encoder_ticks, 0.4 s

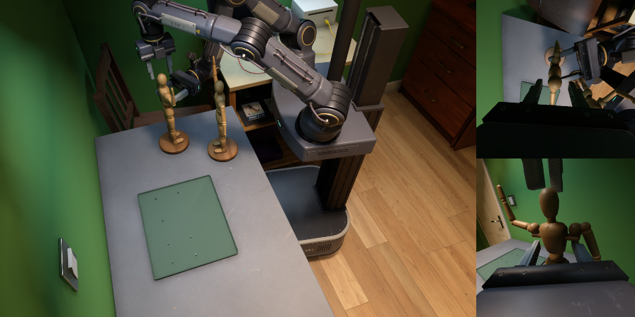R joints -26 56 -29 112 -35 -78 14, 580 -4 243, 74 67 2, 67 -74 -1, 63. L joints -26 55 9 39 -24 97 -41, 582 -2 347, 0 0 -100, -95 -32 0, 52. Torso joints 583. Base. Camera 482 1011 1088, -10 -63 -77, -99 16 -1
1748,2684,1720,3325,1655,1160,2209,63,1757,2678,2145,2487,1770,3149,1583,52,583,0,0,2048

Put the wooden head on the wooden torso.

1785,2641,1686,3438,1592,1077,2172,63,1706,2601,2152,2543,1783,3187,1637,52,583,0,0,2048
